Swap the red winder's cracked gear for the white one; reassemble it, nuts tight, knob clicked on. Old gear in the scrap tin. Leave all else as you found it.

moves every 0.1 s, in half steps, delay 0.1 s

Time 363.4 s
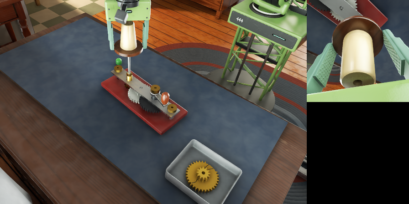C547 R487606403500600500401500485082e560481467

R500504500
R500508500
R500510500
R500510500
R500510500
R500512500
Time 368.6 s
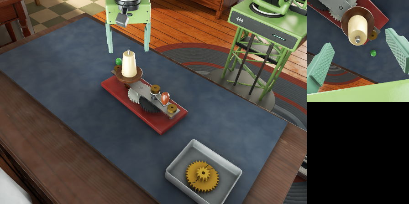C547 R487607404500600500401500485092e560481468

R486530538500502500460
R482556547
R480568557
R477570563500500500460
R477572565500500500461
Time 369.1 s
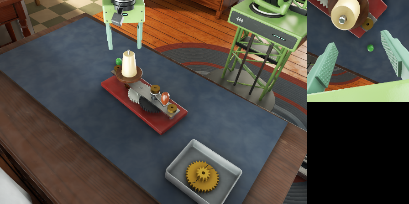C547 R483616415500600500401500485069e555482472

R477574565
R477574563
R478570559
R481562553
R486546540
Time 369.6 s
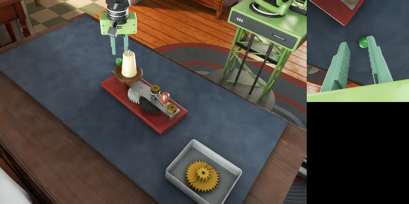C547 R477636432500600499401500485030e544489476

R490530527
R495514513
hold
hold
hold
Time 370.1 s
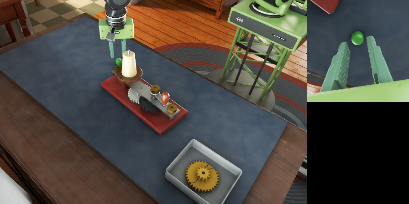C547 R474643439500600499401500485030e539492478

R500502500
hold
hold
hold
R500518500
R500536502
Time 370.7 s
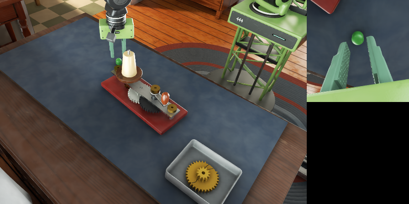C547 R474643439500600500401500485030e539492478

R500542502
R500532500
R500518500
R500508500
hold
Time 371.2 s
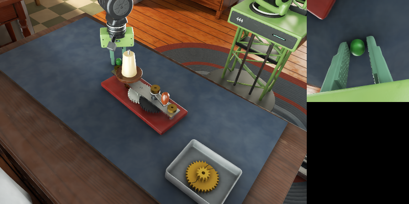C547 R474652439500600500401500485030e535497476

R500500500500500500470
hold
hold
hold
hold
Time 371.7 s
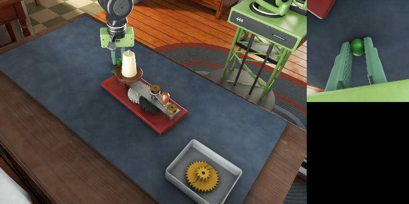C547 R474652439500600500401500485022e535497476

hold
hold
hold
R500478500
R500454500
R502432500
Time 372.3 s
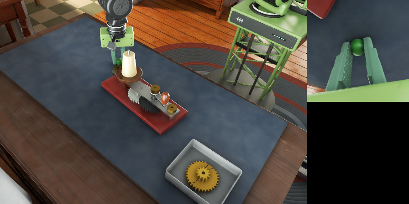C547 R474650439500600500401500485021e536496476

R500424498
R501414496
R504414489
R513424464
R523434439
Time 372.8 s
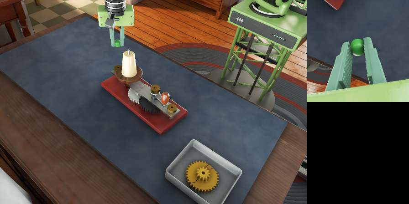C547 R475629438500600499401500485021e545485481

R528448422
R529454416
R530458412
R532460415
R527464426
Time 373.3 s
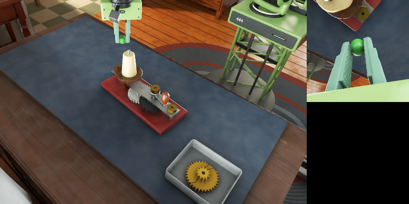C547 R482614417500600500401500485021e555481473

R522472441
R514490460
R509504477
R502506488
hold
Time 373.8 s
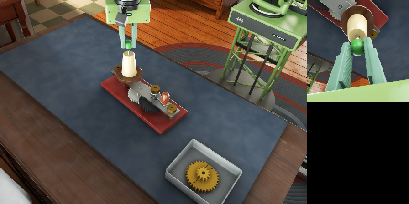C547 R487609403500600500401500485021e559482467

hold
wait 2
R500502500
R500508500
R500512500
R500512500
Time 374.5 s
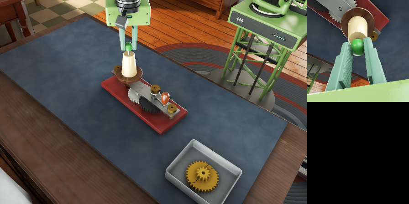C547 R487610403500600500401500485021e559482466

R500510500
R500512500
R500510500
hold
hold
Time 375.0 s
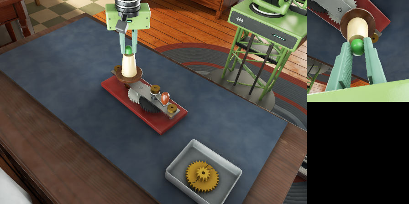C547 R487613403500600500401500485021e558483466

hold
R500508500
R500514500
R500520500
R500524500
R500524500
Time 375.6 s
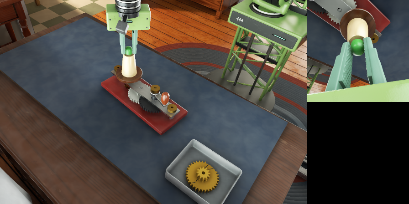C547 R487613403499600499401499485021e558483465

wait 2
R500522502
R500516502
R500508502
R500502500
R500498502
R500496502
hold
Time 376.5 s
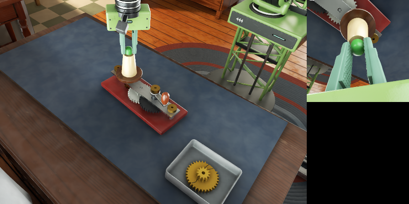C547 R487613403500600499401500485021e558483466

hold
R500498502
R500500502502500498510
R500498502502500498509
R500498500500500500500
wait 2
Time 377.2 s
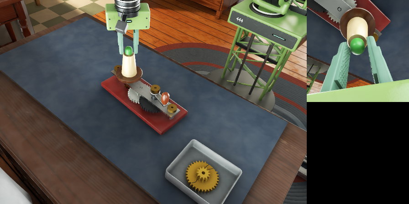C547 R487613403500600500401500485030e558483466

hold
hold
R500480500
R500456500500500500540
R502432500500500500540
R500422500500500500540
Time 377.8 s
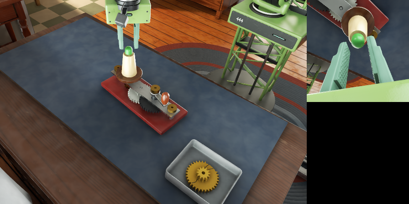C547 R487606403500600500401500485035e560482467

R500418500500500500539
R500420500
R500438500
R500458500
R500482500
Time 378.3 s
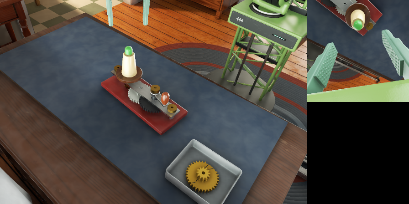C547 R487587403500600500401500485080e566475472

hold
hold
hold
hold
hold
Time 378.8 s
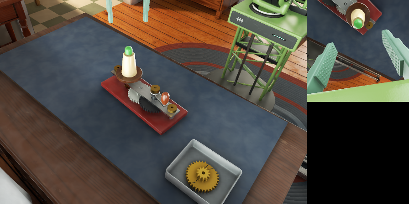C547 R487585403500600500401500485080e566475472

hold
hold
hold
hold
hold
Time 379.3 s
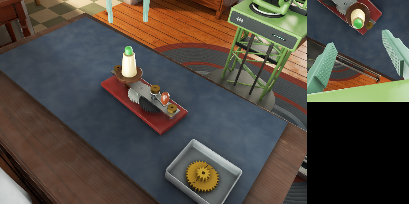C547 R487585403500600500401500485080e566475472

done
